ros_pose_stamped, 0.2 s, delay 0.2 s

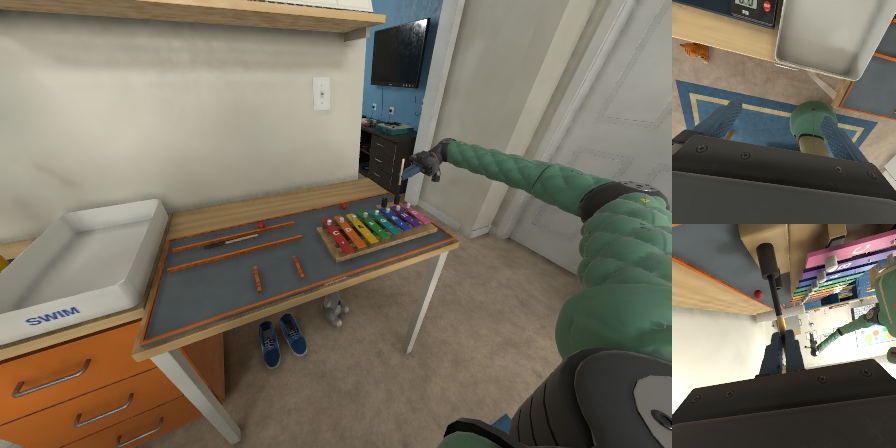R 770 -591 901, 0 94 -35, -100 -1 0, 7. L 590 483 1071, 0 0 -100, 0 -100 0, 110. Base. Head -24 34. Camera 140 -37 1224, 76 -33 -56, -40 -92 0
right_pose: {position: {x: 0.7699, y: -0.5909, z: 0.9006}, orientation: {x: -0.583, y: 0.579, z: 0.403, w: 0.402}}
right_gripper: {position: 0.0066}
left_pose: {position: {x: 0.5901, y: 0.4830, z: 1.0714}, orientation: {x: -1.000, y: 0.000, z: 0.001, w: 0.000}}
left_gripper: {position: 0.1100}
base: {forward: 0.0000, left: 0.0000, turn_left: 0.000}
head: {pan: -0.414, tilt: 0.590}

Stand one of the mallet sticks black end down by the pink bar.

right_pose: {position: {x: 0.7705, y: -0.5908, z: 0.8897}, orientation: {x: -0.584, y: 0.579, z: 0.402, w: 0.402}}
right_gripper: {position: 0.0000}
left_pose: {position: {x: 0.5902, y: 0.4831, z: 1.0714}, orientation: {x: -1.000, y: 0.000, z: 0.001, w: 0.000}}
